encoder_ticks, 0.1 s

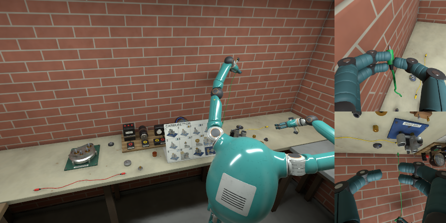R joints 99 84 -56 107 124 -51 -113, 533 -119 241, 28 75 -59, -92 38 5, 26, tips 0 -22 129, 12 21 130, -12 21 130. L joints 150 55 -73 28 -90 78 -108, 700 303 579, 84 -15 -52, -30 -93 -22, 5, tips 0 13 130, 12 -7 130, -12 -10 131. Torso joints 418. Base. Camera -938 -36 971, 74 49 -46, 56 -83 1
3171,3002,1405,3270,3463,1470,766,26,0,-22,129,12,21,130,-12,21,130,3753,2679,1220,2362,1030,2933,820,5,0,13,130,12,-7,130,-12,-10,131,418,0,0,2048

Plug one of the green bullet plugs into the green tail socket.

3171,3002,1405,3270,3463,1469,766,26,0,-22,129,12,21,130,-12,21,130,3753,2679,1220,2362,1030,2933,820,1,0,11,129,12,-7,130,-12,-7,129,418,0,0,2048
